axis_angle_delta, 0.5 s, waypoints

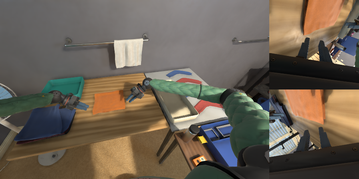R 679 -82 863, -12 76 -64, 3 -64 -77, 26. L 673 249 862, -11 -76 -64, -3 -64 77, 26. Base. Camera 144 -16 1493, 71 -15 -69, -21 -98 0

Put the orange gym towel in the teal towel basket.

right position: 0.8 7.7 2.6; rotation: -0.99 -0.11 -0.08 29.8; gripper: 6.0
left position: 10.7 -6.3 3.3; rotation: 0.99 -0.11 0.09 29.5; gripper: 6.0
base: 0.0 0.0 0.0
